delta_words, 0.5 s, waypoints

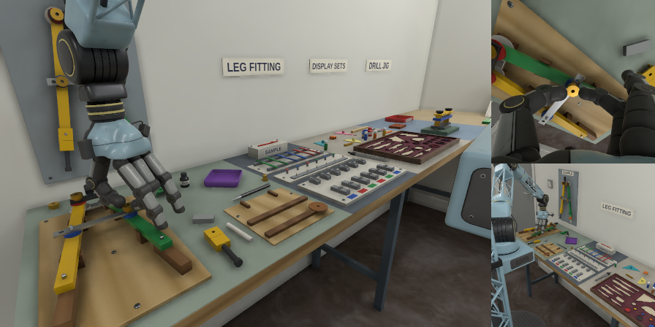R -244 239 454, 3 100 -1, 95 -3 -31, 18, tips 0 -22 157, 30 95 176, 0 19 160, -30 97 176. Camera 297, -1 33 95, 100 4 0

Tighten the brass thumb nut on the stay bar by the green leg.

R up 7 away 1 ccw 54 open 8t500496500i500512493m500504500r500511494
